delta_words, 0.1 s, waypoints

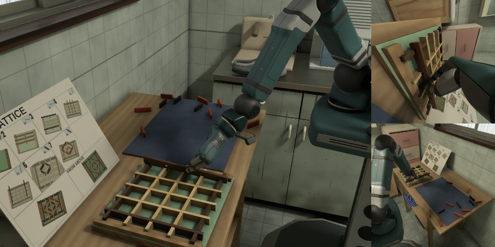R 20 604 914, -63 74 22, -33 0 -94, 0, tips 16 37 124, 17 55 125, 6 42 63. Base. Camera 662, 1 45 89, 100 -1 0

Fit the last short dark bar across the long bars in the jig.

R down 3 tipaway 0 open 1t501509497i501491497m500500500 B500500500
